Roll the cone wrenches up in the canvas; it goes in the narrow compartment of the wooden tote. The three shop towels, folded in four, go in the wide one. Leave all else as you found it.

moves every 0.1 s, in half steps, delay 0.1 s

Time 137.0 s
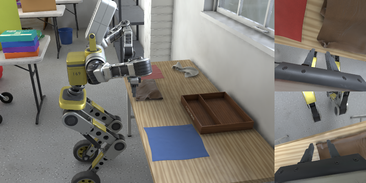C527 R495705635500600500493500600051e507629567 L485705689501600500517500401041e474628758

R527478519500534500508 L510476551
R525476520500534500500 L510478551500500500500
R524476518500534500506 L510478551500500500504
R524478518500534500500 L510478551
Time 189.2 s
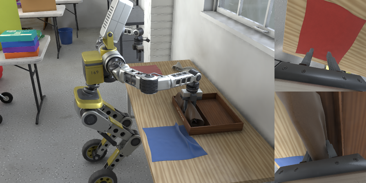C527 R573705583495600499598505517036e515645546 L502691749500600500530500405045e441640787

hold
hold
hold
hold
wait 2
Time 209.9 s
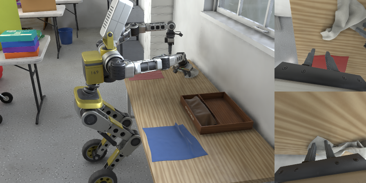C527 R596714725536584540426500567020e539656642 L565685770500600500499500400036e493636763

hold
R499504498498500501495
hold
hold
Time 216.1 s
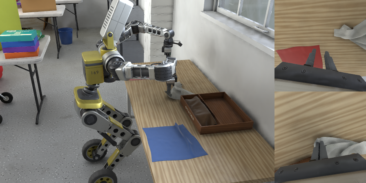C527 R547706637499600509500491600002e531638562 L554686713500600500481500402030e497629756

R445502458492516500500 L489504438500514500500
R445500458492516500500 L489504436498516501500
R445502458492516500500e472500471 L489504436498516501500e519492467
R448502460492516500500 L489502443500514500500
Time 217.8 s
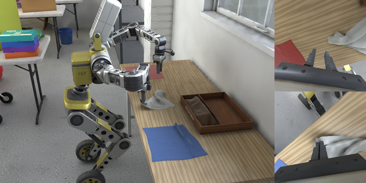C527 R504706609500600501530499595002e486639538 L533687675500600500454500411030e491628733

R503502501498500501500 L503502503
hold
hold
hold
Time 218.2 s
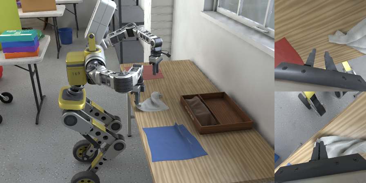C527 R501706607500600500532500595002e485639538 L531687673500600500453500412030e490628732

hold
L501502496
R502500499503494501500 L505510469498498494500
R503500497507486502500 L511518440496496489500
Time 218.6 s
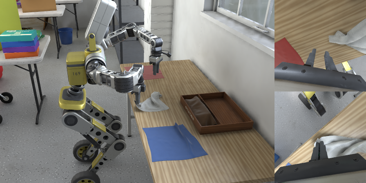C527 R501706607500600500531500595002e484639538 L531688672501600500453500412030e491628731

R503502495509484503500 L512522425496494487500
R501502497509484503500 L512522425493494485500
R501502497509484503500 L513520427493496485500e512502450
R503500497509484503500 L515520426493496485500e511502446
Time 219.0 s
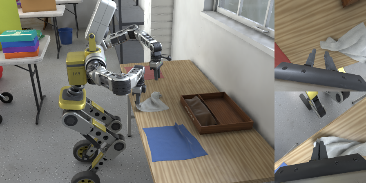C527 R501707607497600506520494598002e480642535 L534692657511599496456501410030e494630720

R503500497509484501500 L514522424494494487500e510508443
R503500497509484501500 L512524425494494487500
R503502497509484501500 L512522425493496485500
R503502497509484501500 L513520427493496485500
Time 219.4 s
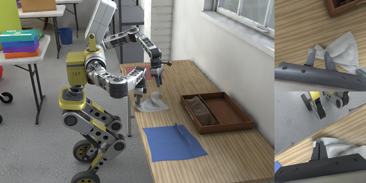C527 R502707606495599512508488599002e477644532 L537697641520598493460502408030e496632708

R501502497509484501500 L513522427493496485500
R501500497511484501500 L512522425493496485497e499514435
R503500497511484501500 L512522425494494487497e495516435
R503502497509484501500 L514520429494494487500e491518438
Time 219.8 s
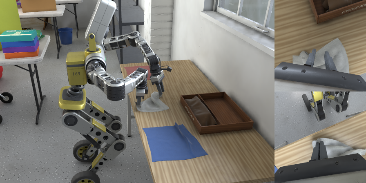C527 R502707605492598519496481598002e474646531 L539702625531595490463502407027e496636694

R501502497506488500500 L511516446495496489500e492516454
R501500497504492501500 L507510462496498493500
R502500499504494501500 L504506472496500495500
R502500499504494501500 L500508465496502495500e503546482
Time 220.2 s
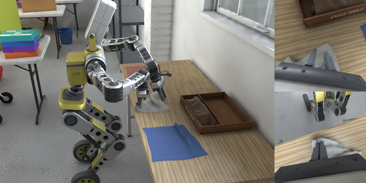C527 R503707605490597522488476596002e473647530 L541705614537592487466501406027e494639686

R499500498504494499500 L502508466496502495500e509604495
Re495500497 L506508486499496496500e506602498
R501500502500498500500 Le499550496
hold
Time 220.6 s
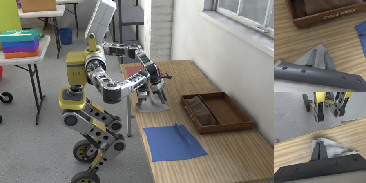C527 R503707604489596525486473595002e471648529 L542706609539591485465499406027e496656685

hold
hold
R499498503502500499500 L501502497500508500500
R498498501504500501500 L505504494500518500500
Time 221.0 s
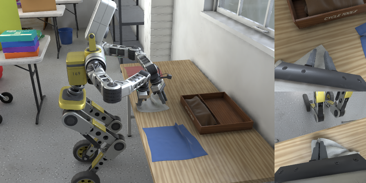C527 R503707604489596526485473595002e471648529 L542706609539591484463499407027e496656686

R497500499507500502500 L506506498501524497500
R499500498509500501500 L506506498501524497500
R499500498509500501500 L506506498499524498500
R499500496509500501500 L505506496497526499500
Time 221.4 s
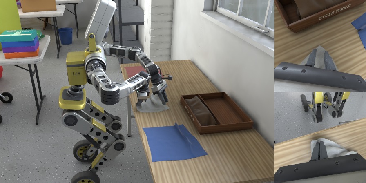C527 R502707604488594531486467593002e468649528 L543708608537590477447500415027e496657688

R497500497509500501500 L503506497497526499500
R497500499509500501500 L505506496499524498500
R499500498509500501500 L505508496499522498500
R499500498507500502500 L503512497499520498500
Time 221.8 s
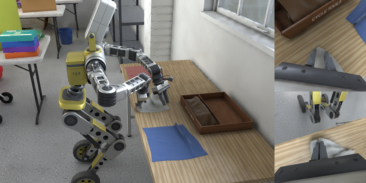C527 R502707604487592537486461591002e464651527 L544709608533590470433500426027e497660690

L501516497499512498500
L500520500
L500520500
L500514500
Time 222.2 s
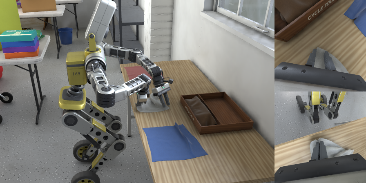C527 R502707603486591538486460591002e464652527 L544713607532589468429500430027e496662690

R500500500502500499500 L500510500
L500508500
L500506500
hold
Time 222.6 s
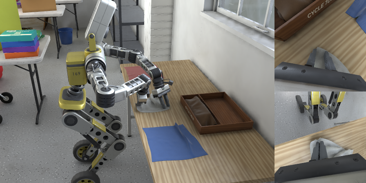C527 R502707603487591539486459590002e463652526 L544715607532589468429500430027e496663690

hold
L500502500500500500494
hold
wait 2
L500502500500500500495
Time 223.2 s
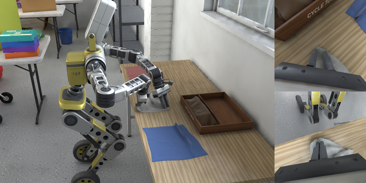C527 R502707603487591539486459590002e463652526 L544715607532589468429500430021e496663690

hold
hold
hold
L500502500500500500494
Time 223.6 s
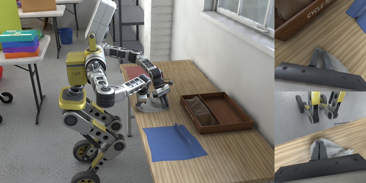C527 R502707603487591539486459590002e463652526 L544715607532589468429500430016e496663690

hold
hold
hold
L501504502500500500497
hold
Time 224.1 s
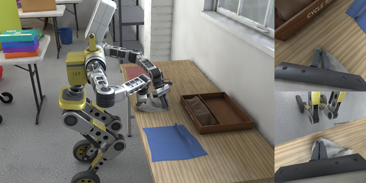C527 R502707603487591539486459590002e463652526 L544715607532589468429500430004e496663691

L500504500501500502504
hold
L500504500500500500495
hold
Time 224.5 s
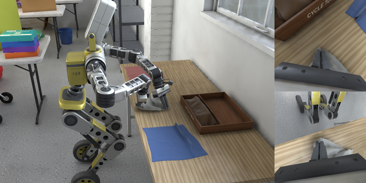C527 R502707603487591539486459590002e463652526 L544715607532589468429500430005e496663690

hold
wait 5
R500498500 L501500502
R500486500e500484500 L501488502e499480498
R500468500e500466500 L502472499e499462498
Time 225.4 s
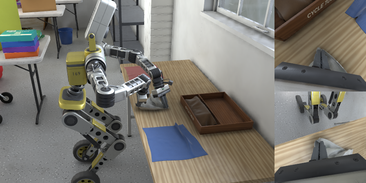C527 R502707603487591539486459590002e463651526 L544714607532589468429500430002e496662691

R500456500e500452500 L499454498e499450498
R500448500e500452500 L500446500e500450500
R500440500e500452500 L500438500e500446500
R498446501e500452500 L500444500e500450500
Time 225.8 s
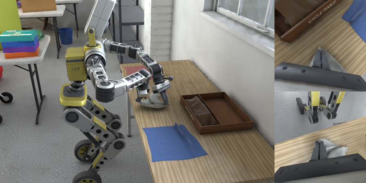C527 R502696603487591539486459590002e463641526 L545704607532589468429500430002e496651691

R500452500e500452500 L500452500e500454500
R500456500e502454499 L500458500e500456500
R500458500e502456499 L500460500e500456500
R500466500e503456501 L500466500e499460498
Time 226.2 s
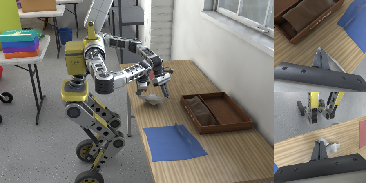C527 R502686603487591539486459590002e463631526 L544694607532589468429500430002e496641691

R500480500e503468501 L500480500e500474500
hold
hold
hold
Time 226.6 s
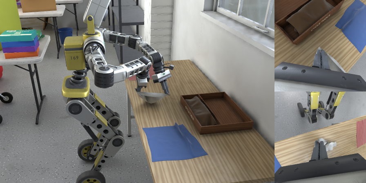C527 R502682603487591539486459590002e464627526 L544690607532589468429500430002e496638691

hold
hold
hold
R501484516500494492500 L504478520
R500468535502486485500 L508460539501498502500
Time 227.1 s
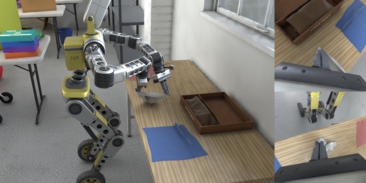C527 R502682604487591539486459590002e464626527 L544690608532589468429500430002e497637692

R499458544500482481500 L510450551
R499458544500482481500 L508452548501498502500
R499460544500484481500 L508452548503496501500
R499460544500484481500 L508452548
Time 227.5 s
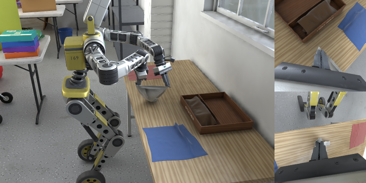C527 R502673613495593538469463587002e471621529 L546679618532589468430500429002e499632702

R500460542500482481500 L510452547500498500500
R500460542499482482500 L510452547500498500500
R501460544499484482500 L509452550501496502500e499468538
R499460544499482482500 L508452548e497470539
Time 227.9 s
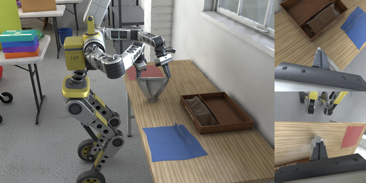C527 R502665622504593537453469583002e478614534 L548669628532590470431500427002e499627710

R498460542499482482500 L511452549503498501500
R498462542497482482500 L511452549502498499500
R498462542497484482500 L510452547500496500500
R497460545497484482500 L511452549500496500500
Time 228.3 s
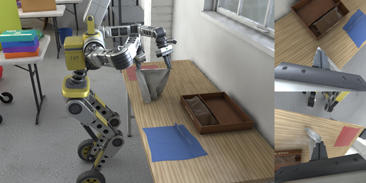C527 R502656631512593536439478576002e486606541 L550659638532590471432500426002e498622718

R496460543497482482500 L513452548502496499500
R496460543495482483500e520450544 L513452550502496499500
R498462542495482483500e514450546 L513452550502496499500
R495464539493484485500 L515454548502496499500
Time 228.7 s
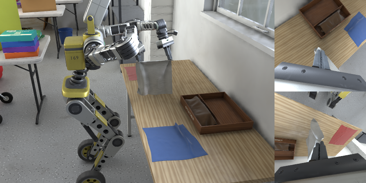C527 R502648641521591535428491569002e490595551 L551648648531591472434499425002e497617723

R495478525496490493500 L514470531
R494492508499496498500 L510490514499496498500
hold
hold
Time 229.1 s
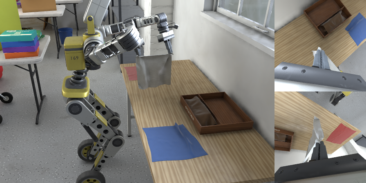C527 R502643645526590535424497564002e491592554 L552643653530591472434499425002e496616725

hold
hold
hold
hold
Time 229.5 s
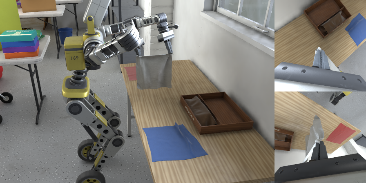C527 R502643645526590535423497564002e491592554 L552643653530591472434499425002e496616725

hold
hold
hold
hold
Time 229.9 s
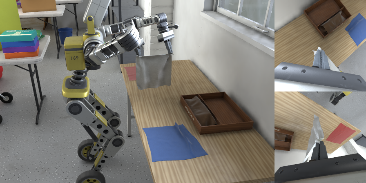C527 R502643645526590535423497564002e491592554 L552643653530591472434499425002e496616725

hold
hold
hold
hold
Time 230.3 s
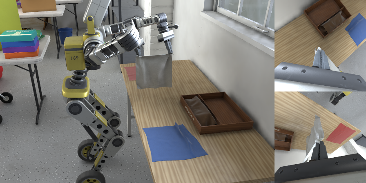C527 R502643645526590535423497564002e491592554 L552643653530591472434499425002e496616725

hold
hold
hold
hold
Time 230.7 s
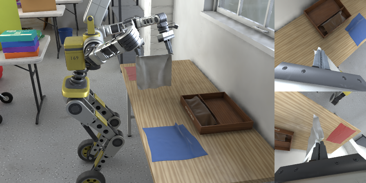C527 R502643645526590535423497564002e491592554 L552643653530591472434499425002e496616725

hold
hold
hold
hold
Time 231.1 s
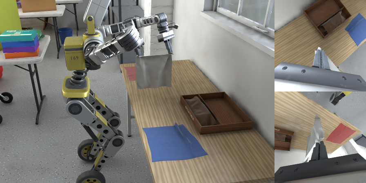C527 R502643645526590535423497564002e491592554 L552643653530591472434499425002e496616725

hold
hold
hold
hold
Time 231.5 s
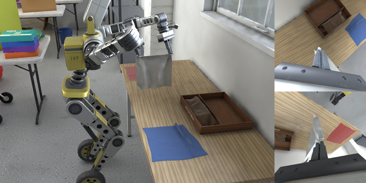C527 R502643645526590535423497564002e491592554 L552643653530591472434499425002e496616725

hold
hold
hold
hold
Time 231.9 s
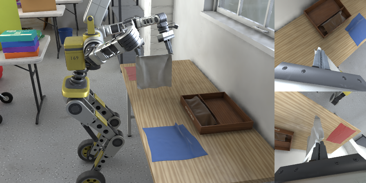C527 R502643645526590535423497564002e491592554 L552643653530591472434499425002e496616725

hold
hold
hold
R497516497 L506514500
